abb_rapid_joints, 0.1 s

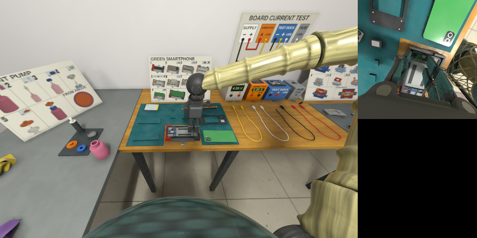R joints 131 38 55 127 -67 -67 -13, 556 -98 872, 0 0 -100, -100 4 0, 39. Torso joints 466. Head -3 43. Camera 133 -5 1320, 73 -4 -68, -5 -100 0
MoveAbsJ [131.3,38.1,54.8,127.4,-67.2,-66.6,-13.4], vmax, fine, tool0;
g_MoveTo 39.3;
Set_torso [466.0];
Set_head [-3.0,43.0];

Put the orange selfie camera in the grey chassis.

MoveAbsJ [131.4,37.7,55.0,125.0,-66.0,-67.5,-15.4], vmax, fine, tool0;
